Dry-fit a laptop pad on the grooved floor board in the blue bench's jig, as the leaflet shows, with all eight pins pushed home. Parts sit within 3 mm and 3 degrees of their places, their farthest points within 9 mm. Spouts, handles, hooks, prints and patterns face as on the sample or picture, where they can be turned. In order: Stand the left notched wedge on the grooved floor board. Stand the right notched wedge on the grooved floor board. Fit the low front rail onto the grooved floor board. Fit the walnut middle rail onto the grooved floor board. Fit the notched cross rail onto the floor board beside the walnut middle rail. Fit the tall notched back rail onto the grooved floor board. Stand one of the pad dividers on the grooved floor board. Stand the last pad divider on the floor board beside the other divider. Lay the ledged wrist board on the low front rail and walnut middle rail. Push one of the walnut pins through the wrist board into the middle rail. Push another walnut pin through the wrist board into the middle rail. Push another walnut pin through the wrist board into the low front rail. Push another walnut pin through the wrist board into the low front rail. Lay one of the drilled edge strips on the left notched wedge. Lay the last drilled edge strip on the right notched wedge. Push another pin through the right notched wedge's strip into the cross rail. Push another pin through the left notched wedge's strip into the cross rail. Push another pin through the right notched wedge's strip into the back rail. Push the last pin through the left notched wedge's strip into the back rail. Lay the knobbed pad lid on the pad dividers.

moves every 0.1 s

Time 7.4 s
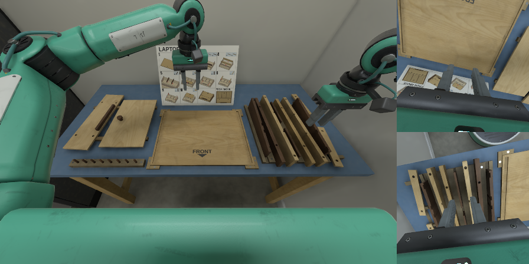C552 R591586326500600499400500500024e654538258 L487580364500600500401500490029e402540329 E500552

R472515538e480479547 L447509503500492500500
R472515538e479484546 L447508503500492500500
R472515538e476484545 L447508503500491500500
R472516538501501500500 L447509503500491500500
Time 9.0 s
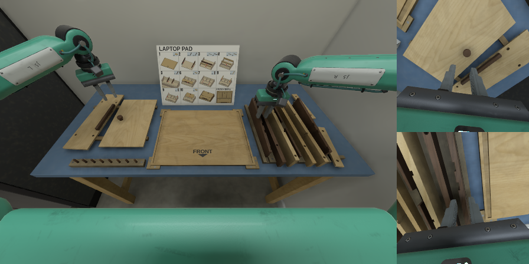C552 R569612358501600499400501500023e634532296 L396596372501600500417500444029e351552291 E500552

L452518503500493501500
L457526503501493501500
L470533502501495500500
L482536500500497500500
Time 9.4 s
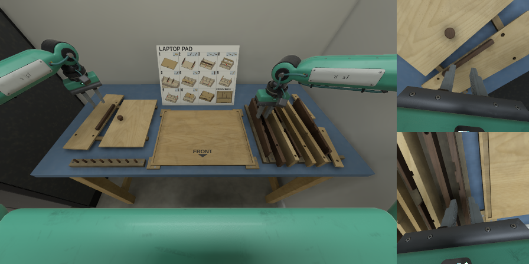C552 R569612358501600499400501500023e634532296 L378607373501600500423500436029e347557285 E500552

L493528500
L499517500
L501507499
hold
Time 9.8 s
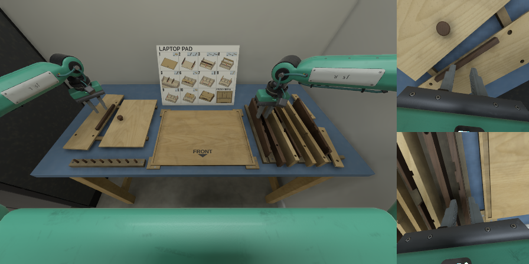C552 R569612358501600499400501500023e634532296 L376616373500600500424500435029e347560285 E500552

hold
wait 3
L501498499
R501498498 L502498498
hold
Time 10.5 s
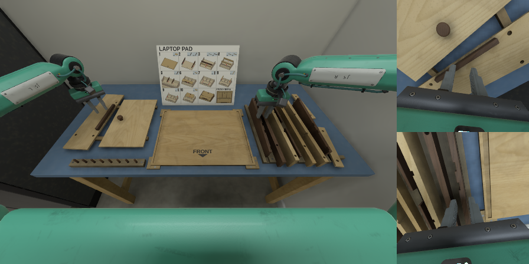C552 R569612358501600499400501500023e634532296 L377616373500600500424500435029e347560284 E500552

R501499499
hold
hold
R500505499
R499512499
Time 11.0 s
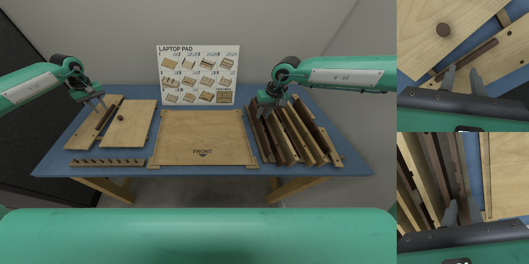C552 R569612358501600499400501500023e634532296 L377616373500600500424500435029e347560284 E500552

R500518499e496505507
R500520499e496505507
R500516499
R501511499
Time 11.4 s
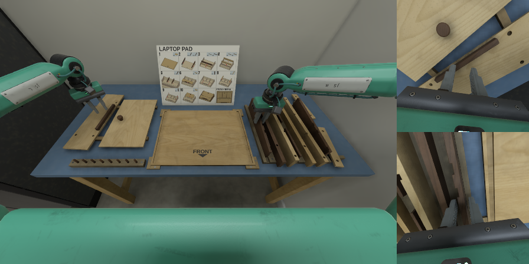C552 R569621358501600499400501500023e634534298 L377616373500600500424500435029e347560284 E500552

R501505499
hold
R500499499
R500499499500500500477
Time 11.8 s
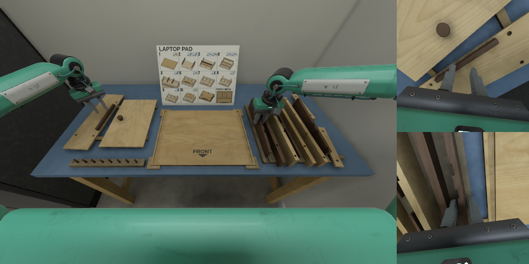C552 R569622358501600499400501500023e634535298 L377616373500600500424500435029e347560284 E500552

hold
hold
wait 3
R500490499 L500498499500497500500
R497481499 L500498499500494500500
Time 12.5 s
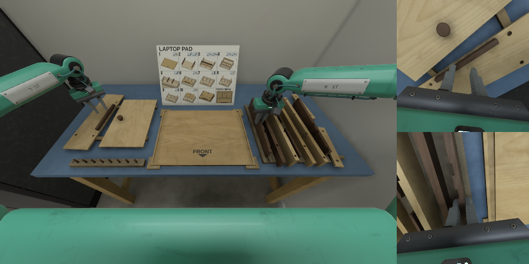C552 R569621358501600499400501500012e634535298 L376616373500600500425500434029e347560284 E500552

R481478498 L500499499501489500500
R463482496e479487518 L500499499501485500500
R450489496e470487526 L500500499500483500500
R445495496e464490530 L500500499500482500500
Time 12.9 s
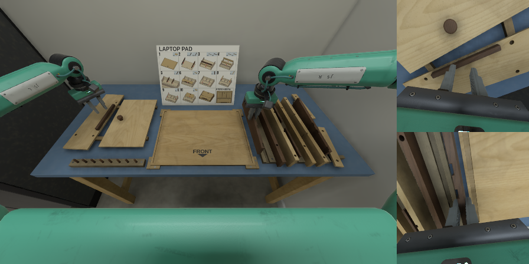C552 R555613357501600499400501500012e626529304 L376616373500600500440500420029e347560284 E500552

R444499495e461494531 L500499499500482500500
R445499495e460495529 L500498499500482500500
R445500496e457497528 L501498499500482500500
R445499496e456498526 L501499499500482500500
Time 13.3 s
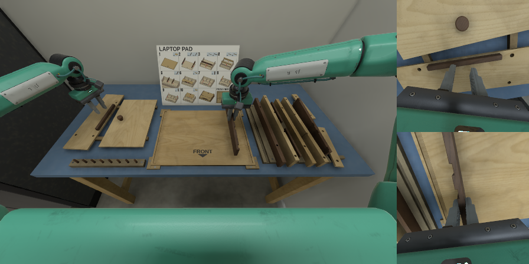C552 R531614356501600499400501500012e609527316 L376616373500600500463500407029e347560284 E500552

R445499496e456499523 L501499499500482500500
R445499496e454500521 L501499498500482500500
R446500495e452501519 L501498498500482501500
R446499495e451503517 L501498499500482501500
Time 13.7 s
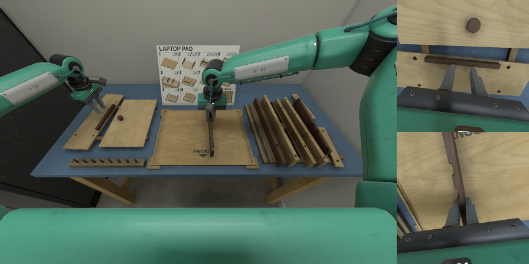C552 R507614354501600499400501500012e590526325 L377616373500600500489500401029e347560284 E500552

R445499496e450503514 L502498499500482500500
R445499496 L501499499500482500500
R445499495 L501499499501482500500
R446499496 L501499499501482500500
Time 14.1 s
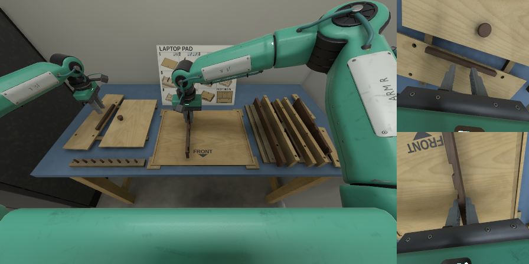C552 R486614353501600499400501500012e568527330 L377616373500600500513500401029e347560284 E500552

R446499496 L501498499500483500500
R446499496e446509501 L501498499500483500500
R449500496e449508498 L501498499500484500500
R455501496 L501498499500486500500
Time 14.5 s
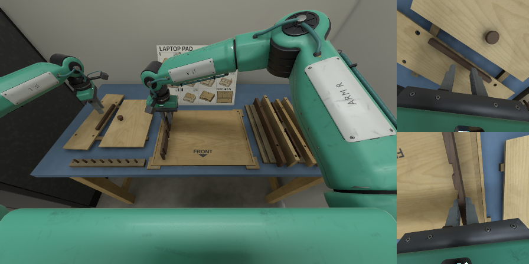C552 R459614351501600499400501500012e546531330 L377616373500600500541500409029e347560284 E500552

R472506497 L501498499500490500500
R489510499 L502499499500493500500
R499508500
R501503499
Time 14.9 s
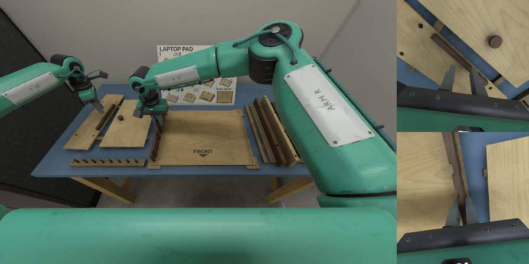C552 R451618350500600499400500500012e539535330 L377617373500600500551500414029e348560284 E500552

R501500499
hold
hold
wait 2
L501498499
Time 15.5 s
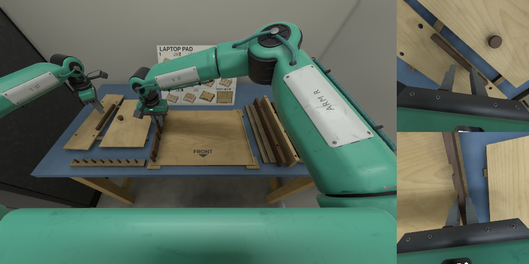C552 R451619350500600499400500500012e539535330 L377616373500600500551500414029e348560284 E500552

hold
R502498498
hold
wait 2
R500502499
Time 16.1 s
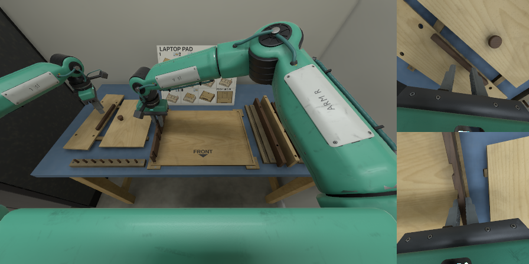C552 R452618350500600499400500500012e539535330 L377616373500600500551500414029e348560284 E500552

R500506498
R500508498
R501509499
R502510499
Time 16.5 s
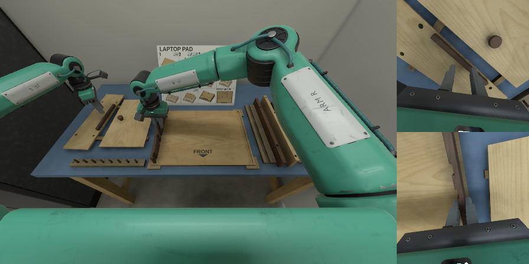C552 R451622350500600499400500500012e538536331 L377616373500600500551500414029e348560284 E500552

R502511499
R502512499
hold
hold
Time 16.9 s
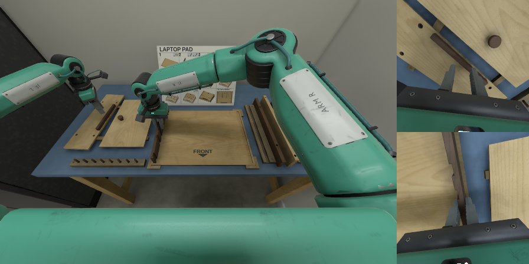C552 R451623351500600500400500500012e538538331 L377617373500600500551500414029e347560285 E500552

hold
R502505499 L501499499500497501500
R501503499500500500500 L501499499500494501500
R501501499 L501500500500489500500
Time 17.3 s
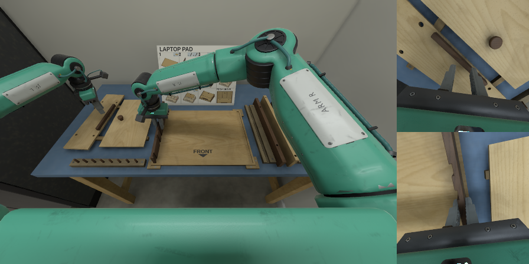C552 R451623351500600499400500500012e538537331 L377617373500600500553500415029e348560285 E500552

R501500499500500500510 L501500500501485500500
R501500499500500500509 L501501499501483500500
R501498499 L501501498500483500500
R501489499 L501501498500482500500
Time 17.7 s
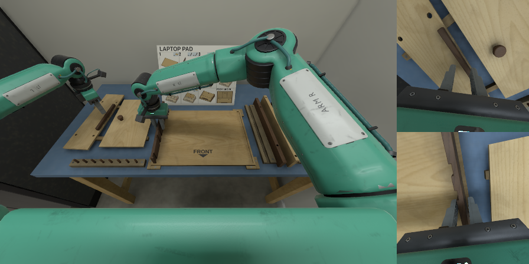C552 R451623350500600499400500500021e538537331 L377618373500600500573500431029e348561284 E500552

R502478499 L501501499500482500500
R504462499 L501501499500483500500
R509452499500500500503e510473494 L501501498500483500500
R523453499 L501501498500482500500
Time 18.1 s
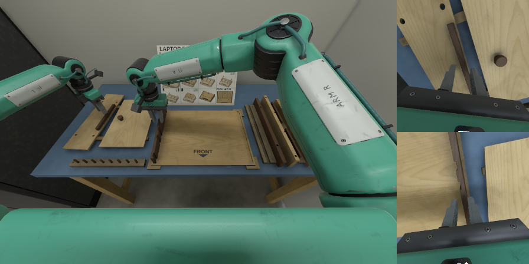C552 R453609350500600499400500500021e541529329 L377618373500600500588500452029e348561284 E500552

R537463500 L501501499500482500500
R549479501 L501501500500482501500
R555493502 L501501500500483501500
R557501501 L501501499500484500500
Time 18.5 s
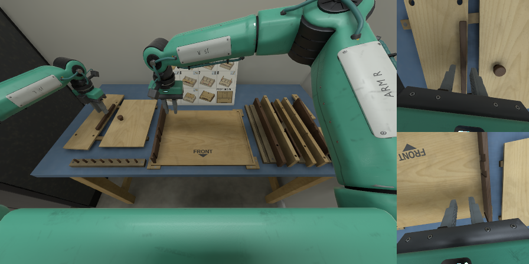C552 R471599351500600500400500500024e560522328 L377619373500600500597500477029e348562285 E500552

R557502501e549497495 L501501498500486500500
R557502501e549497492 L500500498501490500500
R558503501e550500490 L500499499501494500500
R558503501e548504489 L501499499
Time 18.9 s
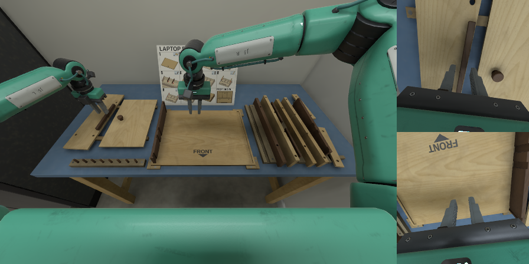C552 R496600352500600500400500500024e583520325 L377620373500600500600500493029e347562284 E500552

R557503502e548504486
R557503501e546505484
R557503501e544506482
R557503501e545508479
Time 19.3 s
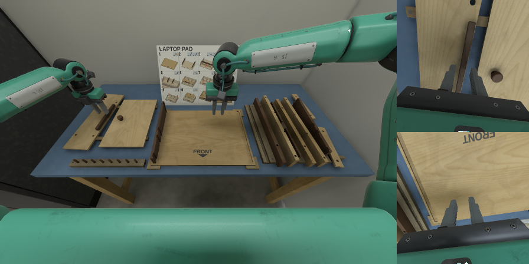C552 R520602353500600500400500500024e604522317 L377620373500600500600500494029e347562284 E500552

R557503501e543509477
R557503501e540510476
R557502502e538510474
R557503502e536511473
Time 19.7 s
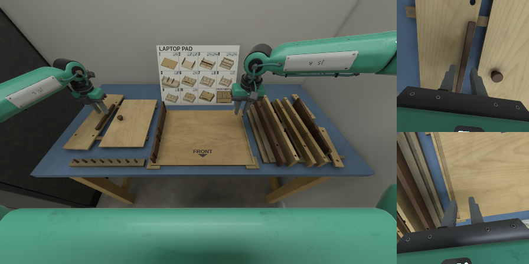C552 R544603355500600500400500500024e622526306 L376620373500600500600500494029e347562284 E500552

R557503501e534512472
R556503501500499500500e531512472
R557503502e528513472
R557503502e525513472
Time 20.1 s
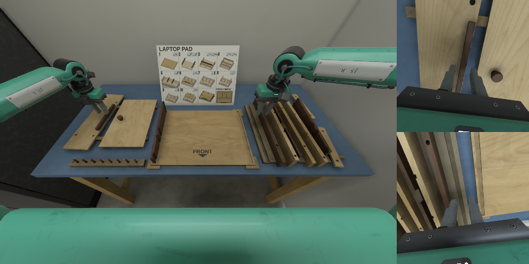C552 R565604355500600500400500499024e636531293 L376620373500600500600500493029e347562284 E500552

R557503502e522512473
R556502502
R556503502
R556503502
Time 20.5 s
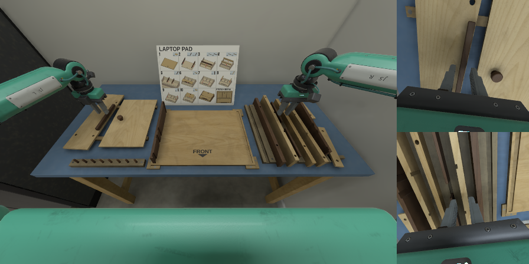C552 R593606357500600499400500499024e646537281 L376620373500600500600500493029e347562284 E500552

R557503502
R556503502e510508481
R555503501e508507484
R552502502e506507488
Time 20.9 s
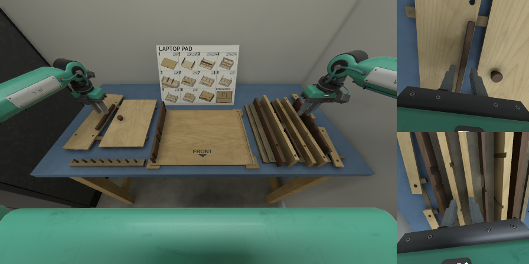C552 R617608358500600499400500499024e651542271 L376620373500600500600500493029e347562284 E500552

R546505501
R529509501
R513510500e501509501
R503506500e500507503
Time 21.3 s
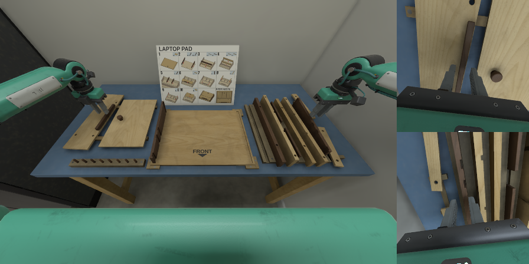C552 R630611359500600499400500499024e653545268 L376620373500600500600500493029e346562284 E500552

R500502499
hold
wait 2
R500499499
R499499499 L499499499
